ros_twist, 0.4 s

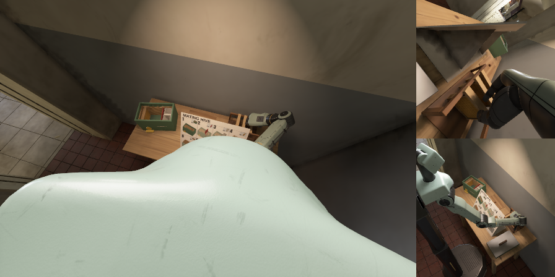R 631 -159 124, 41 2 -91, -5 100 0, 13, tips 20 33 148, 21 79 150, 8 52 90, -13 48 79. Base. Camera 87 15 966, 39 10 -91, 25 -97 0

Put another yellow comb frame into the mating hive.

twist: {linear: {x: 0.000, y: 0.002, z: -0.020}, angular: {x: 0.00, y: 0.00, z: 0.00}}
gripper: {position: 0.005}
thumb: {thumb_x: 0.000, thumb_y: 0.012, thumb_z: 0.000}
index: {index_x: 0.000, index_y: -0.014, index_z: 0.000}
middle: {middle_x: 0.000, middle_y: 0.000, middle_z: 0.000}
ring: {ring_x: 0.000, ring_y: 0.000, ring_z: 0.000}
cmd_vel: {linear: {x: 0.000, y: 0.000}, angular: {z: 0.000}}
